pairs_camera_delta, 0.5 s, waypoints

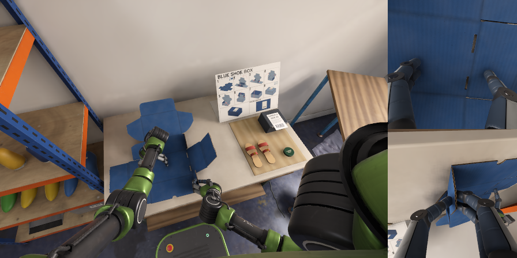R 20 260 875, -46 -6 89, -87 23 -43, 0, tips 0 -7 144, 12 9 146, -12 7 146. L -216 199 965, 6 67 74, -97 22 -12, 122, tips 0 71 145, 12 -67 147, -12 -69 145. Base. Head -16 56. Camera 928, 0 -56 -83

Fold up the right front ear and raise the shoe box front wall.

R: position x=-8 y=-32 z=-2 rotation rx=-10.4 ry=+4.4 rz=-1.7 thumb thumb_x=+0 thumb_y=+10 thumb_z=-4 index index_x=+0 index_y=-11 index_z=-4 middle middle_x=+0 middle_y=-8 middle_z=-3 | L: position x=+0 y=+13 z=+9 rotation rx=-1.4 ry=-1.1 rz=-0.4 grip=-3 thumb thumb_x=+0 thumb_y=-3 thumb_z=+1 index index_x=+0 index_y=+1 index_z=+0 middle middle_x=+0 middle_y=+2 middle_z=+2 | base forward=+0 left=+0 turn_left=+0.0 | head pan=+0.1 tilt=+0.0
